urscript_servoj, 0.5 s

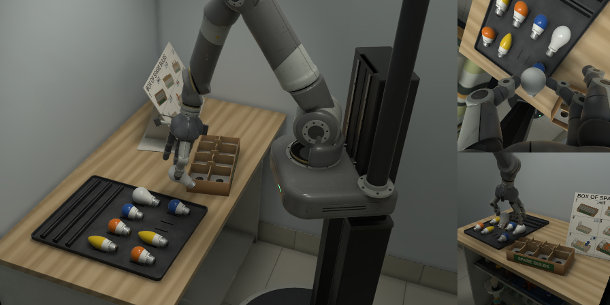R joints 19 27 -25 131 45 44 -13, 423 -193 167, 24 24 -94, 4 -97 -24, 47, tips 0 -37 176, 30 99 175, 0 33 178, -30 95 176. Torso joints 809. Base. Camera 455 1196 1160, -11 -82 -56, -99 12 3
servoj([0.3233, 0.4698, -0.4339, 2.2880, 0.7934, 0.7639, -0.2250])
rq_move(176)
set_thumb([0.000, -0.037, 0.176])
set_index([0.030, 0.099, 0.175])
set_middle([0.000, 0.033, 0.178])
set_ring([-0.030, 0.095, 0.176])
set_torso([0.809])
set_base([0.000, 0.000, 0.0000])

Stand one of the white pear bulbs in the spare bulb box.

servoj([0.7971, 0.5080, -0.3154, 2.2185, 0.7188, 1.1516, -1.0415])
rq_move(201)
set_thumb([0.000, -0.029, 0.174])
set_index([0.030, 0.096, 0.176])
set_middle([0.000, 0.022, 0.175])
set_ring([-0.030, 0.094, 0.176])
set_base([0.000, 0.000, -0.0005])
